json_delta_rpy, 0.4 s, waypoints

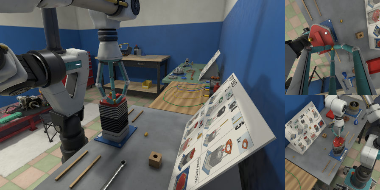R 325 -46 185, 0 0 -100, 60 -80 0, 8, tips 0 -11 199, 10 5 198, -8 5 199. Camera 612 -451 392, -37 86 -36, 92 39 -2

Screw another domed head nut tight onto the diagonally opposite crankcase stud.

{"arm": {"position": {"x": 0.1, "y": 0.2, "z": 7.4}, "rotation": {"roll": 0.1, "pitch": 0.1, "yaw": 29.8}, "grip": 0.07, "thumb": {"thumb_x": 0.0, "thumb_y": -2.5, "thumb_z": 0.1}, "index": {"index_x": 1.1, "index_y": 0.2, "index_z": 0.1}, "middle": {"middle_x": -1.3, "middle_y": 0.6, "middle_z": 0.1}}}
